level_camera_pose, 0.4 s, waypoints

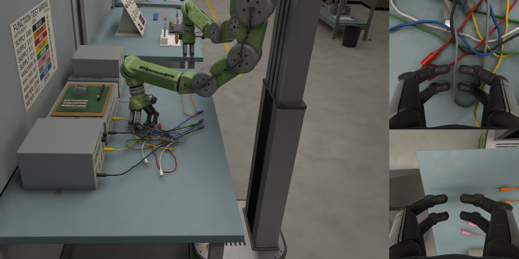R -2 687 1992, 0 100 0, 6 0 -100, 20, tips 18 -18 131, 18 18 130, -18 18 130, -18 -18 130. L -158 779 1374, 23 96 -19, -61 -1 -79, 13, tips 19 15 131, 18 -15 130, -18 -15 129, -18 14 129. Base. Camera 781, 2 49 87, 100 -5 0
R499672748500600500506500400020t500500500i500500500m500500500r500500500 L460695594523596481439499421013t500500500i500500500m500500500r500500500 B500500500

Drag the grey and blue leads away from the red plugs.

R499672748500600500505500400020 L461696593523596481438499422010t500497500i500502500m500501502r500499502
